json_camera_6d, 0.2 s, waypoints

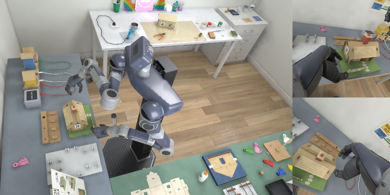R -472 -36 1469, -15 66 74, -92 18 -35, 44, tips 15 17 124, 24 76 126, 6 76 126, -10 40 66, -21 39 59. L -333 196 1485, -43 -11 90, 89 -23 40, 28, tips 15 -18 125, 15 -77 126, 6 -44 74, -10 -40 66, -21 -39 60. Base. Camera 2147, 17 -65 -74
{"right": {"position": [-0.472, -0.036, 1.469], "rotation": [0.363, 0.731, -0.578, -0.920, 0.181, -0.348], "gripper": 0.044, "thumb": [0.015, 0.017, 0.124], "index": [0.024, 0.076, 0.126], "middle": [0.006, 0.076, 0.126], "ring": [-0.010, 0.040, 0.066], "little": [-0.021, 0.039, 0.059]}, "left": {"position": [-0.333, 0.196, 1.485], "rotation": [-0.165, -0.967, -0.193, 0.887, -0.231, 0.401], "gripper": 0.028, "thumb": [0.015, -0.018, 0.125], "index": [0.015, -0.077, 0.126], "middle": [0.006, -0.044, 0.074], "ring": [-0.010, -0.040, 0.066], "little": [-0.021, -0.039, 0.060]}, "base": [0.000, 0.000, 0.000]}

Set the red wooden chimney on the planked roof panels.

{"right": {"position": [-0.471, -0.049, 1.474], "rotation": [0.362, 0.732, -0.577, -0.920, 0.182, -0.346], "gripper": 0.044, "thumb": [0.015, 0.017, 0.124], "index": [0.024, 0.076, 0.125], "middle": [0.006, 0.076, 0.126], "ring": [-0.010, 0.040, 0.066], "little": [-0.021, 0.039, 0.059]}, "left": {"position": [-0.313, 0.194, 1.457], "rotation": [-0.163, -0.967, -0.194, 0.888, -0.229, 0.399], "gripper": 0.032, "thumb": [0.015, -0.014, 0.124], "index": [0.015, -0.079, 0.126], "middle": [0.006, -0.044, 0.074], "ring": [-0.010, -0.040, 0.065], "little": [-0.021, -0.039, 0.059]}, "base": [0.000, 0.000, 0.000]}
